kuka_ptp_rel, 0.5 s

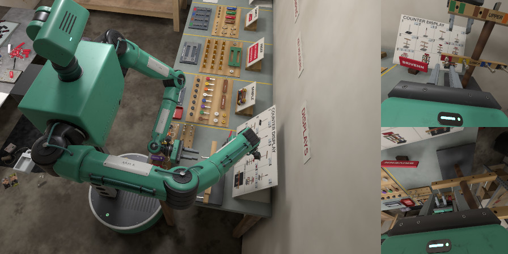R joints 91 7 -115 66 120 -82 -129, 606 -10 240, -38 0 -92, 1 -100 0, 50. L joints 38 21 -106 102 -54 -95 -73, 483 27 139, 100 -1 -4, -1 -100 0, 24. Torso joints 830. Base. Camera 538 -515 1299, -8 51 -85, 99 17 1

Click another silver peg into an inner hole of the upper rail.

R: PTP_REL {A1 8.52, A2 3.91, A3 0.50, A4 12.86, A5 -3.82, A6 4.35, A7 8.59}
L: PTP_REL {A1 -0.57, A2 7.67, A3 4.19, A4 11.82, A5 17.03, A6 4.31, A7 -5.27}
